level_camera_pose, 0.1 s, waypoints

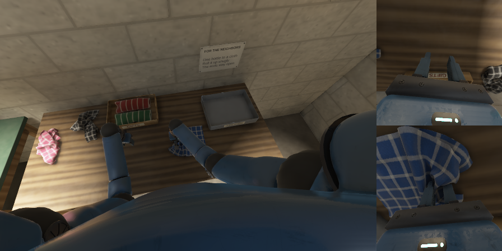R -66 914 379, 0 100 0, -98 0 -19, 23. L -353 811 326, -2 99 13, -100 -2 -2, 43. Base. Camera 928, 0 88 48, 100 0 0
R484728345500600500402500481023 L412703332498599513400498498043 B500500500

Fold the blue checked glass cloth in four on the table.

R482729344499600500402499481040 L412703332497599513400498497043 B501501500
